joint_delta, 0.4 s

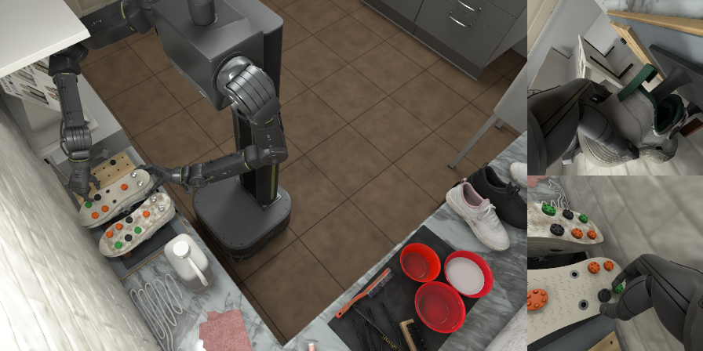R joints 73 33 -104 94 50 -38 46, 527 -53 190, -7 3 -100, 81 58 -4, 19, tips 13 17 105, 13 60 105, 6 37 56, -8 34 50, -18 34 46. L joints -17 5 -32 84 -16 27 -82, 391 -25 129, 100 -3 7, 4 100 -1, 69, tips 13 8 104, 18 -71 106, 3 -76 106, -10 -77 103, -23 -76 91. Torso joints 861. Base. Camera 463 710 1271, -32 -37 -87, -76 65 0

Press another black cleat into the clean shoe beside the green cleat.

R486530499538465497522499t500501500i500500500m499500505r500499505l500500502 L500500501500500499500485t498468502i499518498m500510499r500505500l499502501 B500500500
